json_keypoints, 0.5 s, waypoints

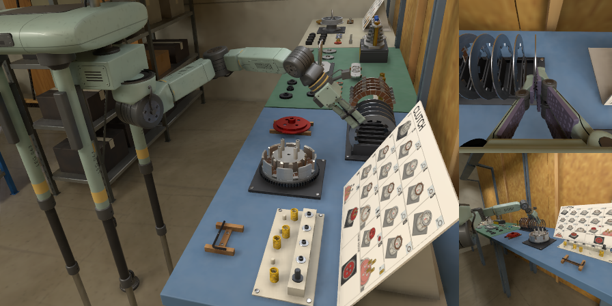R 865 146 128, 71 0 -71, 1 -100 0, 2. Base. Camera 834 -919 605, -29 82 -49, 95 29 -8
{"arm": {"points": [780.7, 146.3, 212.6, 865.3, 157.3, 127.5, 865.4, 135.7, 127.6]}, "base": [0.0, 0.0, 0.000]}

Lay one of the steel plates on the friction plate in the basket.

{"arm": {"points": [772.0, 146.1, 243.5, 856.7, 156.5, 158.5, 856.8, 136.4, 158.6]}, "base": [-0.4, 0.4, 0.000]}
